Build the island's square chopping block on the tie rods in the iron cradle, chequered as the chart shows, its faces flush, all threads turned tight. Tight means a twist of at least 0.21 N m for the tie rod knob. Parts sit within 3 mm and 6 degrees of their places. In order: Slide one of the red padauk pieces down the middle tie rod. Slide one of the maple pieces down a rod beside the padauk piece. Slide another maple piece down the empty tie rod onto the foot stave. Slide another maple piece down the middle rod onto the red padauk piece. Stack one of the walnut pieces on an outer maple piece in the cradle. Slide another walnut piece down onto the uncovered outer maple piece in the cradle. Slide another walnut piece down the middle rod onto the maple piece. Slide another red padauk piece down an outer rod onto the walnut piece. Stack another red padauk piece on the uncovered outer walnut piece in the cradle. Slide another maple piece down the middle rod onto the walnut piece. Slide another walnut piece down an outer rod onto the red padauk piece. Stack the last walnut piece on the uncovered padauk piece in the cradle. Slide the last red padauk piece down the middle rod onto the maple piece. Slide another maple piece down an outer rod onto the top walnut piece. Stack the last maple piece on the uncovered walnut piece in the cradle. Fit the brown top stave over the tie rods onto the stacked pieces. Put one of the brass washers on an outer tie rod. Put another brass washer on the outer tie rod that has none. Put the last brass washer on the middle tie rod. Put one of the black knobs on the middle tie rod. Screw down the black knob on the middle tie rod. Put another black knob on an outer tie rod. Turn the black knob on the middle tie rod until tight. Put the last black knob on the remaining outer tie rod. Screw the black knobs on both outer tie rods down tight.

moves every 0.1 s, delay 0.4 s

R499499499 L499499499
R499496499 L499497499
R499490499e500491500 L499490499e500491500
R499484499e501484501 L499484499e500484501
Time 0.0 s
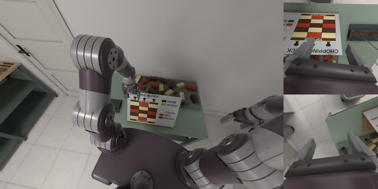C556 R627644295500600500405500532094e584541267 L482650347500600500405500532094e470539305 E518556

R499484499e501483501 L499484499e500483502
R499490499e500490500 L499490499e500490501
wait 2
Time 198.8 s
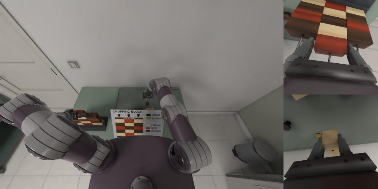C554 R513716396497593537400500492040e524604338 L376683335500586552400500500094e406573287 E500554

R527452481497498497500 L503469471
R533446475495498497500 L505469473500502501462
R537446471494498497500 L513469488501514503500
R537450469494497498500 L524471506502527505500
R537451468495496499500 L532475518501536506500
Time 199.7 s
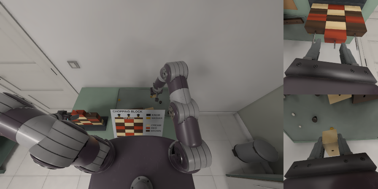C554 R529688385500595530401504488040e536571331 L379666325504585553401496514056e413558278 E500554

R523459478503496502500 L551514538497532505500e509509540
R516470485503497502500 L550521539497525504500
R510481490503497501500 L549525538497518503500
R505489495 L550527536498513502500
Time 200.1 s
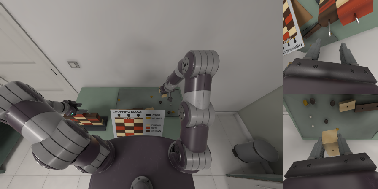C554 R546664369496596528402502481040e547550315 L399659337526587542432486572056e418556285 E500554

L551529532498510501500
L553530528498507501500
R501499498500500501500 L555531524499505501500
L557531520499503501500
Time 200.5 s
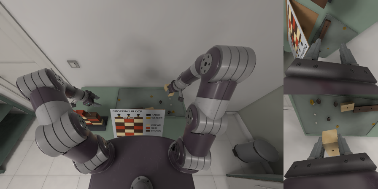C554 R553649362492594533403500475040e551540301 L421667354534591525466488593056e424560303 E500554

L559531516499502500500
L559530511499501500500
L560530507499500499500
L561530502499500499500
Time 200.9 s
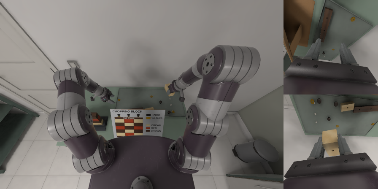C554 R553649361492594533403500475040e551540300 L444681367534593517477491597056e434571317 E500554

L561530497498500499500
L561530492498500499500
L560530489499499498500
L552529487499499498500
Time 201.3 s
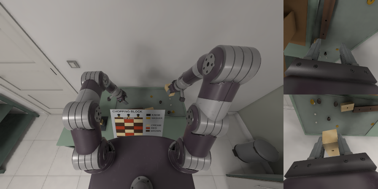C554 R553649361492594533403500475040e551540300 L469695372534593513479494598056e449583326 E500554

L542528487499500498500
L528523491499500498500
L516516494
L507508496
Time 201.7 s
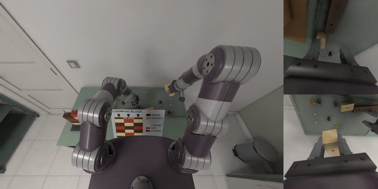C554 R553649361491594533403500475040e551540300 L496709370535593510479498598056e466595328 E500554

hold
hold
L500499499
hold
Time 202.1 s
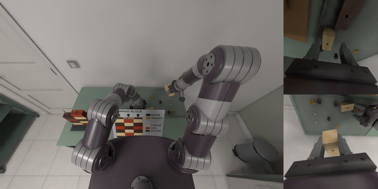C554 R553649361491594533403500475040e551540300 L508718366536593508479500598056e474605328 E500554

hold
R498499499 L499499499
L498499500
R498499499
hold
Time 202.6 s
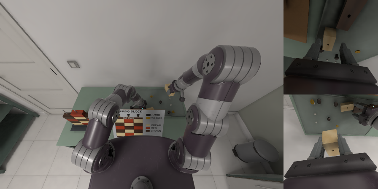C554 R553649361491594533403500475040e551540300 L510720366537593508479500598056e475606327 E500554

hold
hold
Re499505495 L504508496
L508517494
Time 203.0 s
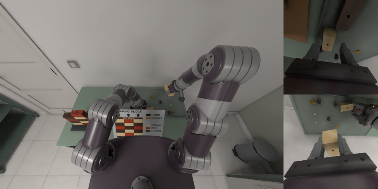C554 R552649361491594533403500475040e551540300 L509720366537593508479500598056e475606328 E500554

L506523496
L502525499
L499520499
L499511499
L499504499
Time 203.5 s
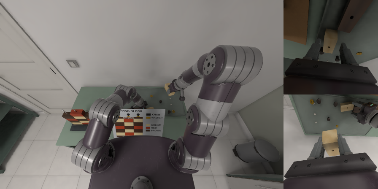C554 R552647361491594533403500475040e551539298 L511722365537593508479500598056e476608327 E500554

hold
hold
L499499499500500500460
L499499499500500500460
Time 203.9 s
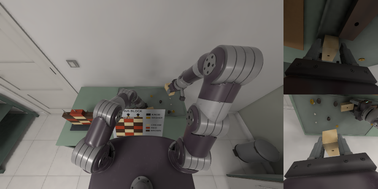C554 R552647361491594533403500475040e551539298 L512730365537593508479500598056e476617327 E500554

L499500499500500500460
L500500499500500500490
L500500499500500500490
L499500499500500500490
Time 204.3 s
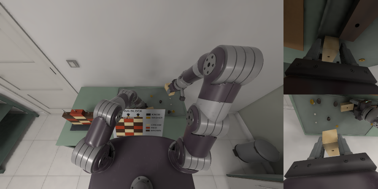C554 R552647361491594533403500475040e551539299 L512731365537593508479500598055e476617327 E500554

hold
hold
hold
R499498499
